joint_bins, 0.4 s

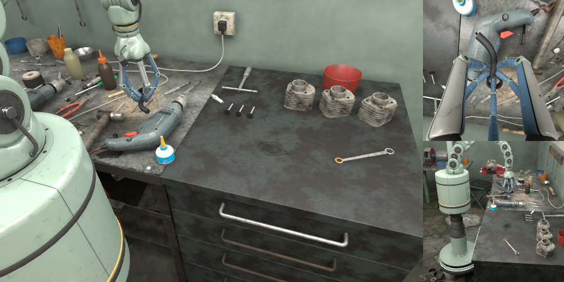R joints -6 16 1 24 -3 13 -46, 497 41 122, 1 0 -100, 61 79 1, 20, tips 0 -19 191, 17 -6 191, 6 8 190, -11 16 191, -13 -4 191. Torso joints 239. Camera -173 -436 598, 71 28 -65, 32 -95 -5

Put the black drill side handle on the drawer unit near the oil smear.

163 126 138 131 104 126 99 8 128 128 128 128 128 128 128 128 128 128 128 128 128 128 128 128
